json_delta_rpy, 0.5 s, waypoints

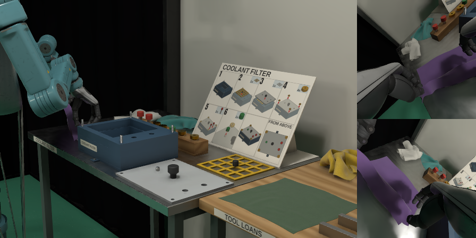R 366 -76 61, -19 4 -98, 96 -18 -20, 30, tips 14 24 124, 23 70 125, 4 69 125. L 388 109 111, -24 0 -97, -97 1 24, 0, tips 19 -43 123, 22 -56 126, 5 -47 122. Base. Camera -447 -1663 511, 60 76 -24, 79 -62 0

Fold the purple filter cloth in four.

{"right": {"position": {"x": -3.3, "y": 2.5, "z": -25.2}, "rotation": {"roll": 0.0, "pitch": -0.5, "yaw": -1.9}, "grip": 0.38, "thumb": {"thumb_x": 0.9, "thumb_y": -2.9, "thumb_z": 0.2}, "index": {"index_x": -0.5, "index_y": 2.3, "index_z": 0.0}, "middle": {"middle_x": 0.0, "middle_y": 2.8, "middle_z": 0.0}}, "left": {"position": {"x": 0.0, "y": -0.1, "z": 0.0}, "thumb": {"thumb_x": 0.4, "thumb_y": -27.1, "thumb_z": -14.2}, "index": {"index_x": -2.4, "index_y": 23.6, "index_z": -11.4}, "middle": {"middle_x": -0.1, "middle_y": 4.1, "middle_z": -2.3}}, "base": {"forward": 0.0, "left": -0.1, "turn_left": 0.0}}
